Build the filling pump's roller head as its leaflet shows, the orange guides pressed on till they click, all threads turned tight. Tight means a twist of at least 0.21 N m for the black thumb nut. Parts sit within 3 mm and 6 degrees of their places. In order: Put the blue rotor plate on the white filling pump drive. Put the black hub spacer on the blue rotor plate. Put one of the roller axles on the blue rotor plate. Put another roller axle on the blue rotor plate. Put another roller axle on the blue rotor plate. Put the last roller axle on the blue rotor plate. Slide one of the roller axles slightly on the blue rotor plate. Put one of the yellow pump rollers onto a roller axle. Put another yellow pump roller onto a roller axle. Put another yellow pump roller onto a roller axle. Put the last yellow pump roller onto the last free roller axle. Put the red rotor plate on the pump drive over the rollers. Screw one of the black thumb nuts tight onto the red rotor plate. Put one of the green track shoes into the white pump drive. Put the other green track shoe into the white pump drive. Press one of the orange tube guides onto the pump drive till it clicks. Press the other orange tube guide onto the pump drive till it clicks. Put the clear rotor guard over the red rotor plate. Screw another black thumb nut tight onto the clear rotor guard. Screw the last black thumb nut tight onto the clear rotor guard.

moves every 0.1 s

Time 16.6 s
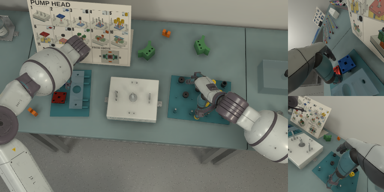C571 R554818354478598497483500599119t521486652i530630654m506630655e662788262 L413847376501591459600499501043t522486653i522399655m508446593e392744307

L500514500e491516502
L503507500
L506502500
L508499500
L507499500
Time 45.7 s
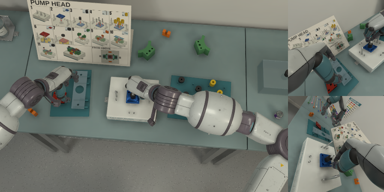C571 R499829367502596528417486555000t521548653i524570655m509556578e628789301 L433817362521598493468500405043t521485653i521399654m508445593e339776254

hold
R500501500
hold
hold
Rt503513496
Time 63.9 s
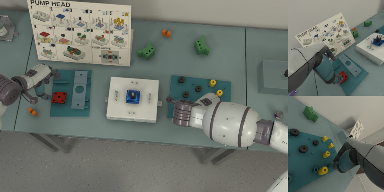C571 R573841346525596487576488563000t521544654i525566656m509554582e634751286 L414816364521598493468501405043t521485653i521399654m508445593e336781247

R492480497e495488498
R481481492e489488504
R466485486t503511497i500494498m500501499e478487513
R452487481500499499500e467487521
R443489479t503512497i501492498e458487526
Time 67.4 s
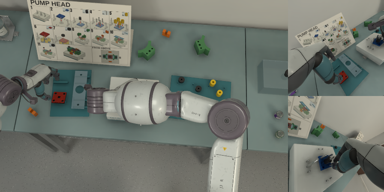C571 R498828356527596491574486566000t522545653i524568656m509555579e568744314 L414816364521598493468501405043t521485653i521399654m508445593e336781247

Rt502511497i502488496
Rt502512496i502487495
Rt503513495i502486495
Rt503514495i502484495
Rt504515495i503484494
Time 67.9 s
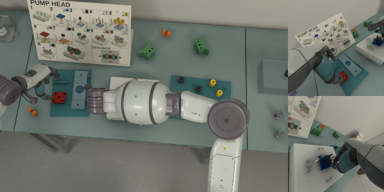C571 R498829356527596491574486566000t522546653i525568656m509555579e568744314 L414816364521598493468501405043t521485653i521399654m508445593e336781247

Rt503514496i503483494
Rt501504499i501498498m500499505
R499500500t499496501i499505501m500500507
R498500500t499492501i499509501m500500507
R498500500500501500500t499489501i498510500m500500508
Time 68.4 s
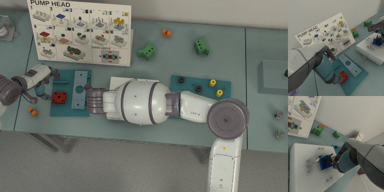C571 R497830356527596491574486566000t522546653i525568655m509555585e567745314 L414816364521598493468501405043t521485653i521399654m508445593e336781247

Rt500491501i499509500m500500506
Rt500495500m500499505
Rt500499500m500500502
Rt500501500m500500502
hold
R500499500t500500501i500501500
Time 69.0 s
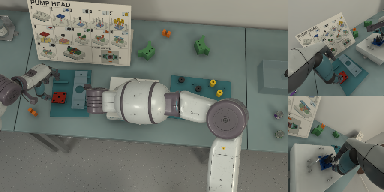C571 R497830356527596491574486565006t521539653i524577655m509555593e567745314 L414816364521598493468501405043t521485653i521399654m508445593e336781247

R500491500t500499500
R501482499
R506480496500497500500e509485492
R514484492500494500500
R530492483500488500500
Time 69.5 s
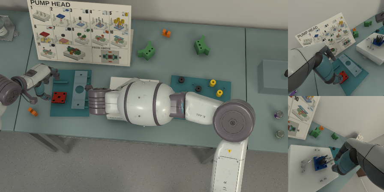C571 R501822354527596492570486570008t521538653i524577655m509555593e571740312 L414816364521597493468501405043t521485653i521399654m508445593e336781247

R544498474500482500500t500501500e559488481
R554502469499477500500e573490474
R556504467499474500500e579494468
R556505471499473500500e584502463
R555505476499473500500e583502454
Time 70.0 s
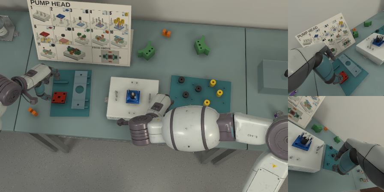C571 R528824340529596504535486593007t521539653i524577655m509555593e606736298 L414816364521597494468501405043t521485653i521399654m508445593e336781247

R553505483499474500500e580505448
R549504489499475501500e577514445
R547504494499477501500e575524443
R548504498499477501500e572534438
R548504501500477500500e568541434
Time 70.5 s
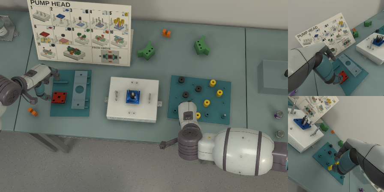C571 R552826336525596514493487599007t521539653i524577655m509555593e644745270 L414816364521597494468501405043t521485653i521399654m508445593e336781247

R550504505500477500500e562545430
R552504509500477501500e553547428
R553504512499476501500e545550430
R554504515500477501500e535554438
R554504517500478501500e526554448
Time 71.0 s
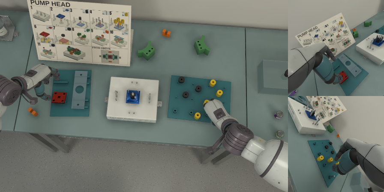C571 R578828341518596523453488588007t521539653i524577655m509555593e669769237 L414816364521598494468501405043t521485653i521399654m508445593e336781247

R550504517500482501500e517545461
R542503515500486500500e510534475
R530502512500490500500
R520501508500494500500
R510500504500497500500
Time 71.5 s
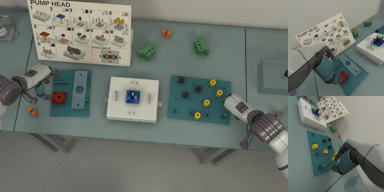C571 R593829347512596525437488577007t521539653i524577655m509555593e674783224 L414816364521598493468501405043t521485653i521399654m508445593e336781247

hold
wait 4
R501500500
hold
hold
hold
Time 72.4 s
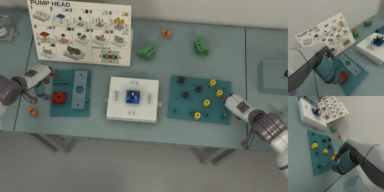C571 R594829347512596525437488576007t521539653i524577655m509555593e674784224 L414816364521598493468501405043t521485653i521399654m508445593e336781247

R497507497
R494515495
R492524493
R492528493
R494527494
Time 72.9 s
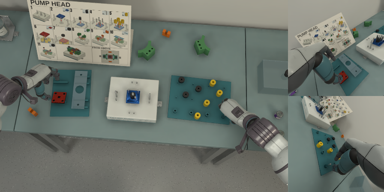C571 R591839345512596525437488576007t521539653i524577655m509555593e675786224 L414816364521598493468501405043t521485653i521399654m508445593e336781247

R497523497
R499516498
R500511499
R500505500
hold
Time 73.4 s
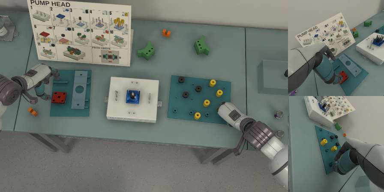C571 R591845344512596525437488576007t521539653i524577655m509555593e675788224 L414816364521598493468501405043t521485653i521399654m508445593e336781247

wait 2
Rt500504500i500496500
Rt500505500i500494500
Rt500505500
Rt500505500i501494500
Rt500505500i501494500
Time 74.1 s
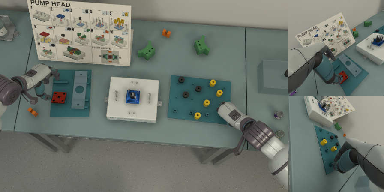C571 R591845344512596525437488576000t521545654i524571656m509555593e675788224 L414816364521598493468501405043t521485653i521399654m508445593e336781247

Rt500505500i501494500
Rt501504498i501494498m500500499
Rt501509496i502490495m500499496
Rt502514495i503486494
Ri502487495m500500496
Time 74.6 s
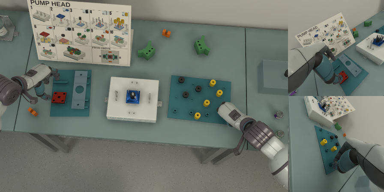C571 R591845344512596525437488576000t521546653i526568655m509554590e675788224 L414816364521598493468501405043t521485653i521399654m508445593e336781247

Rm500500496
R500499500m500500496
R500496500m500500496
R500493500
R500491500m500500496
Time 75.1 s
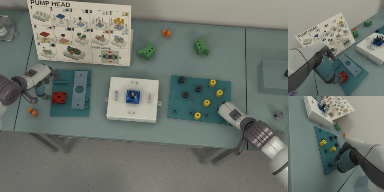C571 R591844344512596526437488576000t521547653i525569655m509554584e675787224 L414816364521598493468501405043t521485653i521399654m508445593e336781247

R499488499
R499483500m500500496
R492479501
R479479503
R463480505t503513496m500502498e493482530
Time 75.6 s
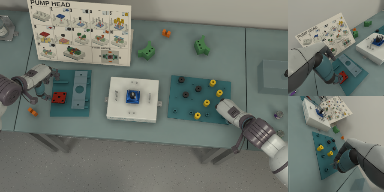C571 R585834345512596525437488576000t521547653i525569655m509554580e674785226 L414816364521598493468501405043t521485653i521399654m508445593e336781247

R449481507e488476543
R441481508500499500500e483475551
R438482508e479475554
R438482508e476474554
R439482508500499501500e472472552
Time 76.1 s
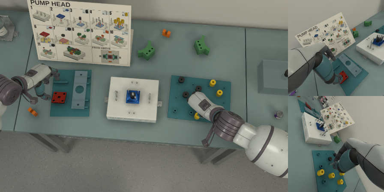C571 R556825349512596525436488576000t521547653i525569655m509556578e665773251 L414816364521598493468500405043t521485653i521399654m508445593e336781247

R438482508e468473552
R439482508501499501500e465476550
R438482508e463476548
R438482508501499501500e459476546
R438483509e455477545
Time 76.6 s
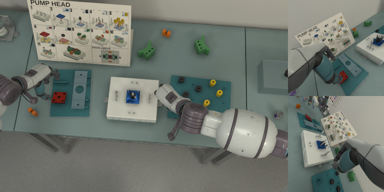C571 R524816353510596526435487575000t521547653i525569655m509556578e647759276 L414816364521598493468500405043t521485653i521399654m508445593e336781247

R438486508500499501500e452481543
R438491508e451485541
R439497508e451488538
R446505507501499501500e454494533
R457515506e464502527
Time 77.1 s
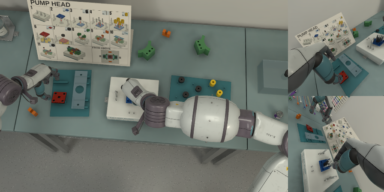C571 R495814357510596526435487574000t521547653i525569655m509556578e622752297 L414816364521598493468500405043t521485653i521399654m508445593e336781247

R471523504e474509521
R484527503e486514515
R493525501e494513509
R498519500
R500511500
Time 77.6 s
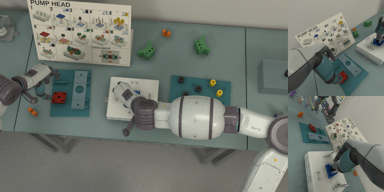C571 R488825358509596526434486574000t521547653i525569655m509556578e614756304 L414816364521598493468500405043t521485653i521399654m508445593e336781247

hold
hold
hold
hold
Rt504513496
hold
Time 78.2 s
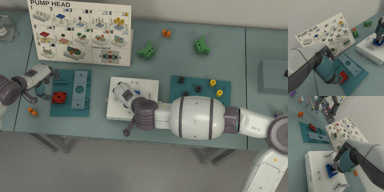C571 R488826358509596526434486574000t522547653i525569655m509556578e614757304 L414816364521598493468501405043t521485653i521399654m508445593e336781247

hold
R500504498
R500507496499500499500
R501508498
R500505501
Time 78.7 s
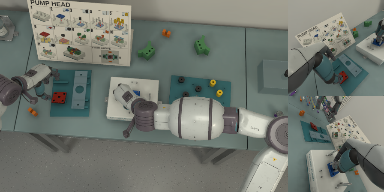C571 R488828357510596526434487574000t522546653i525569655m509556578e614758305 L414816364521598493468501405043t521485653i521399654m508445593e336781247

R500504503
R500503503
R500504502
R500504501
R500504501
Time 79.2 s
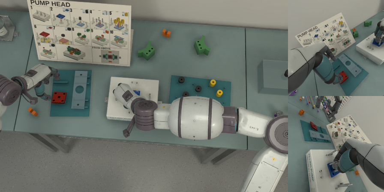C571 R488829358510596526434487574000t521547653i525569655m509556578e613759305 L414816364521598493468501405043t521485653i521399654m508445593e336781247

hold
hold
hold
R500499500
R500496500
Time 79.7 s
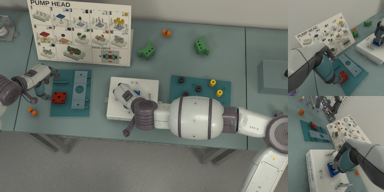C571 R488829358510596526434487574000t522547653i525569655m509556578e613759305 L414816364521598493468501405043t521485653i521399654m508445593e336781247

R500494500
R501493500
hold
hold
hold
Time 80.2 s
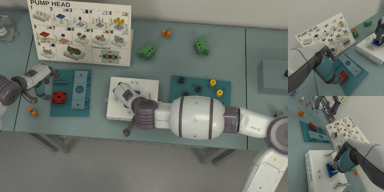C571 R488827358510596526434487574000t522547653i525569655m509556578e614758305 L414816364521598493468501405043t521485653i521399654m508445593e336781247

hold
hold
hold
hold
hold
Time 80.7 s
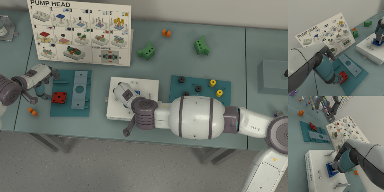C571 R488827358510596526434487574000t522547653i525569655m509556578e614758305 L414816364521598493468501405043t521485653i521399654m508445593e336781247

R499502498502500498500
R499505496504501497500e493495502
R499505497504501497500
R500504500
R500504503
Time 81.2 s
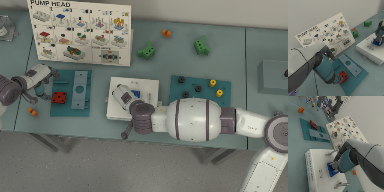C571 R488829357513595530434486574000t522547653i525569655m509556578e612757305 L414816364521598493468501405043t521485653i521399654m508445593e336781247

R500504504
R500504502
R500504501
hold
R500501500
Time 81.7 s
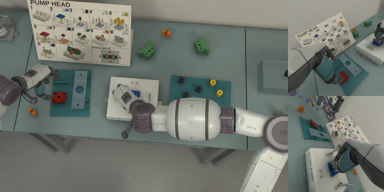C571 R488830358513595530434486574000t522547653i525569655m509556578e612759306 L414816364521598493468501405043t521485653i521399654m508445593e336781247

hold
hold
hold
R500500499t502507498i501494498
R500501499t501500500i500499500
R500501499t500499500i500501500
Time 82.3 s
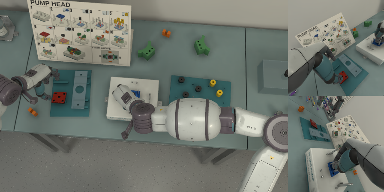C571 R488830358513595530434486574000t522546653i524569655m509556578e612759306 L414816364521598493468501405043t521485653i521399654m508445593e336781247

Rt500499500
Rt500499500i500501500
Rt500499500i500501500
Rt500495500i499505500m500500501
Rt500495500i499506500m500500502
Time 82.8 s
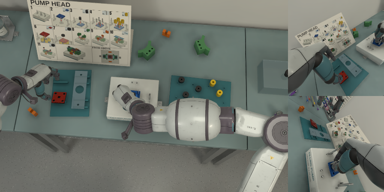C571 R488831358513595530434486574000t522543653i524572655m509556578e612759306 L414816364521598493468501405043t521485653i521399654m508445593e336781247

Ri499505500m500499505
Rt500499500i500502500m500499507
R500499500t500499500i500501500m500496508
R500498500m500499508
R500495500m500500506
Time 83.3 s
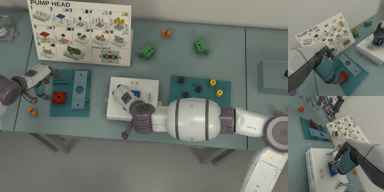C571 R488830358513595530434486574005t522539653i524577655m509553588e612759306 L414816364521598493468501405043t521485653i521399654m508445593e336781247

R500493500m500502504
R500490500m500501503
R500488499
R500486500500501501500e501490496
R500486500500503501500
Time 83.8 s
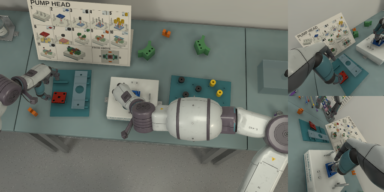C571 R488825358513595530435486574007t522539653i524577655m509555593e612756305 L414816364521598493468501405043t521485653i521399654m508445593e336781247

R500488500500506500500
R500493500500508500500
R499496501500510500500
R500498501500511500500
R501498500500511499500
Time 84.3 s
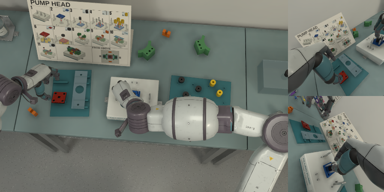C571 R488822358516595528445485582007t522539653i524577655m509555593e608752306 L414816364521598493468500405043t521485653i521399654m508445593e336781247

R501498499500511499500e486491503
R501498499500511500500
R501498500500512500500
R501498500499513500500
R501499500499514499500e482490504
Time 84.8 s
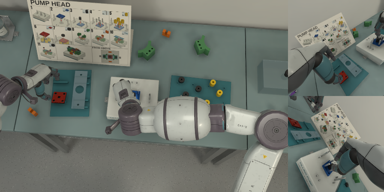C571 R489821357521595524462485591007t522539653i524577655m509555593e601749307 L414816364521598493468501405043t521485653i521399654m508445593e336781247

R502499499500514499500
R502498499500515499500
R502498500500517500500
R502498500500519500500
R502499500499520500500e476494505
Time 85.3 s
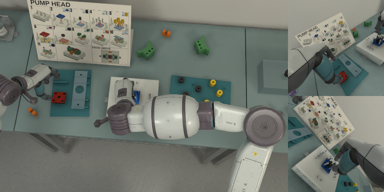C571 R491820357526595515492486599007t522539653i524577655m509555593e592747310 L414816364521598493468500405043t521485653i521399654m508445593e336781247

R502499500499522500500
R503499500500524500500
R504499500500526500500e472497506
R505499500500527500500
R505499499499529500500
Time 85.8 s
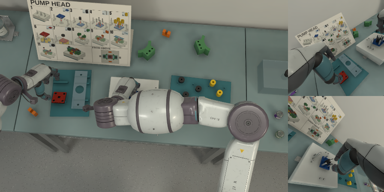C571 R493819356529596503533487593007t522539653i524577655m509555593e580745312 L414816364521598493468501405043t521485653i521399654m508445593e336781247

R505500499499528500500e474496503
R505499499499525499500e473484497
R504498500500519499500e481485496
R503499499500513500500
R502500500500508500500
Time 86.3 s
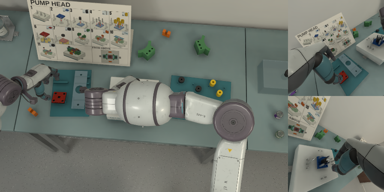C571 R495819355527596492565488575007t522539653i524577655m509555593e571742313 L414816364521598493468501405043t521485653i521399654m508445593e336781247

hold
R501500500
hold
hold
hold
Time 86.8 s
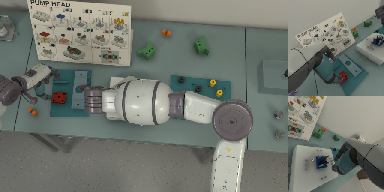C571 R495819355527596491568488572007t522539653i524577655m509555593e570742313 L414816364521598493468501405043t521485653i521399654m508445593e336781247

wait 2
R500506504
R500511508
R500517508
R500519506
R500517503
